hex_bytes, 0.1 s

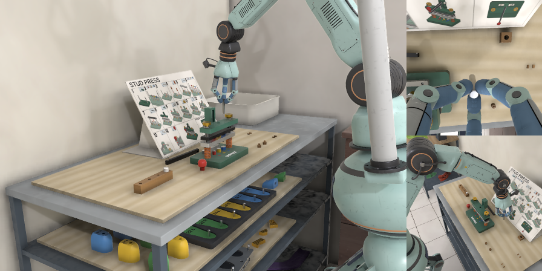R 69 254 1513, -10 98 18, 90 1 44, 6, tips 0 -11 146, 8 5 146, -11 6 146. Base. Camera 441, -1 25 97, 100 3 0

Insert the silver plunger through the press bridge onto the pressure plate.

73777C768800800800FFF800800800800800800800800800800800800
